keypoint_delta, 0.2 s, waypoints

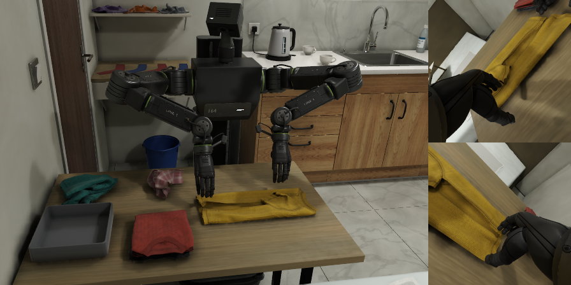R -4 667 1081, -2 99 14, 17 14 -98, 56, tips 13 5 105, 18 74 105, 3 74 105, -11 74 102, -23 74 92. L 233 662 1179, 0 99 14, 1 -14 99, 61, tips 12 -2 105, 18 -76 106, 3 -76 105, -11 -77 102, -22 -75 91. Base. Camera 1489, 1 42 91, 100 -2 0

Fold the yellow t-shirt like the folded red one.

R501500502494501493501498503t500501500i500499500m500500500r500499500l500501500 L500497491504502494496499503t501499500i500501500m500501500r500500500l499498499 B500500500
